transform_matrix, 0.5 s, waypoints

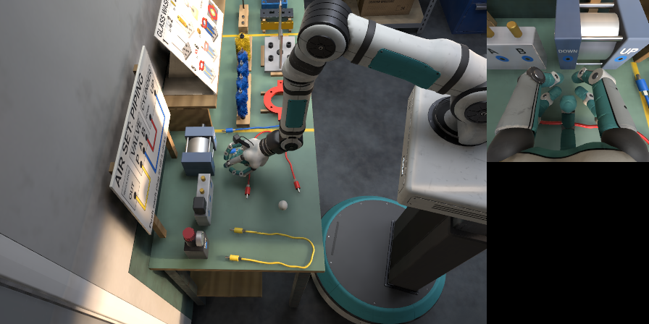R 640 58 57, 74 20 -64, -35 -70 -62, 28, tips 0 -25 146, 23 -8 147, 12 17 148, 13 -17 94, -19 -6 147. Base. Camera 355 636 1150, 20 -47 -86, -96 -29 -6
matrix: 0.575 -0.350 0.739 0.640 -0.682 -0.704 0.198 0.058 0.451 -0.618 -0.644 0.057; gripper: 0.028; thumb: 0.000 -0.025 0.146; index: 0.023 -0.008 0.147; middle: 0.012 0.017 0.148; ring: 0.013 -0.017 0.094; little: -0.019 -0.006 0.147
base: 0.000 0.000 0.000

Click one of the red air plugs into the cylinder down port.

matrix: 0.677 -0.231 0.699 0.632 -0.581 -0.750 0.315 0.060 0.451 -0.619 -0.642 0.058; middle: 0.012 0.017 0.147
